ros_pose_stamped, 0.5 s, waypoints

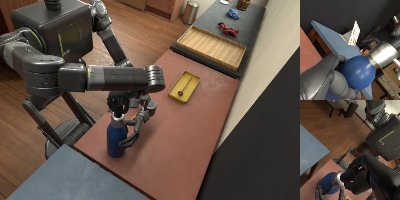R 428 -153 310, 0 0 -100, -99 -13 0, 23, tips 13 27 124, 21 66 126, 4 64 124, -13 60 121, -27 62 109. L 431 -149 139, -64 -77 -9, -77 64 0, 84, tips 15 1 124, 21 -99 125, 5 -99 125, -13 -99 121, -27 -95 107. Base. Camera 692 -581 918, -22 65 -72, 87 47 15
right_pose: {position: {x: 0.4276, y: -0.1530, z: 0.3105}, orientation: {x: 0.751, y: -0.660, z: -0.001, w: 0.001}}
right_gripper: {position: 0.0229}
right_thumb: {thumb_x: 0.0128, thumb_y: 0.0270, thumb_z: 0.1241}
right_index: {index_x: 0.0212, index_y: 0.0660, index_z: 0.1256}
right_middle: {middle_x: 0.0038, middle_y: 0.0639, middle_z: 0.1244}
right_ring: {ring_x: -0.0129, ring_y: 0.0604, ring_z: 0.1214}
right_little: {little_x: -0.0273, little_y: 0.0624, little_z: 0.1090}
left_pose: {position: {x: 0.4306, y: -0.1489, z: 0.1387}, orientation: {x: 0.313, y: -0.669, z: 0.287, w: 0.610}}
left_gripper: {position: 0.0842}
left_thumb: {thumb_x: 0.0151, thumb_y: 0.0006, thumb_z: 0.1244}
left_index: {index_x: 0.0213, index_y: -0.0985, index_z: 0.1253}
left_middle: {middle_x: 0.0046, middle_y: -0.0987, middle_z: 0.1253}
left_ring: {ring_x: -0.0126, ring_y: -0.0992, ring_z: 0.1214}
left_little: {little_x: -0.0273, little_y: -0.0950, little_z: 0.1070}
base: {forward: 0.0000, left: 0.0000, turn_left: 0.000}

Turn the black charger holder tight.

right_pose: {position: {x: 0.4263, y: -0.1528, z: 0.3100}, orientation: {x: 0.323, y: -0.946, z: -0.002, w: -0.003}}
right_gripper: {position: 0.0085}
right_thumb: {thumb_x: 0.0178, thumb_y: 0.0451, thumb_z: 0.1190}
right_index: {index_x: 0.0203, index_y: 0.0545, index_z: 0.1226}
right_middle: {middle_x: 0.0040, middle_y: 0.0608, middle_z: 0.1233}
right_ring: {ring_x: -0.0128, ring_y: 0.0602, ring_z: 0.1213}
right_little: {little_x: -0.0272, little_y: 0.0623, little_z: 0.1090}
left_pose: {position: {x: 0.4311, y: -0.1493, z: 0.1385}, orientation: {x: 0.315, y: -0.667, z: 0.286, w: 0.611}}
left_gripper: {position: 0.0699}
left_thumb: {thumb_x: 0.0160, thumb_y: -0.0461, thumb_z: 0.1176}
left_index: {index_x: 0.0202, index_y: -0.0774, index_z: 0.1269}
left_middle: {middle_x: 0.0040, middle_y: -0.0854, middle_z: 0.1253}
left_ring: {ring_x: -0.0119, ring_y: -0.0921, ring_z: 0.1220}
left_little: {little_x: -0.0279, little_y: -0.0945, little_z: 0.1078}
base: {forward: 0.0004, left: -0.0005, turn_left: -0.001}
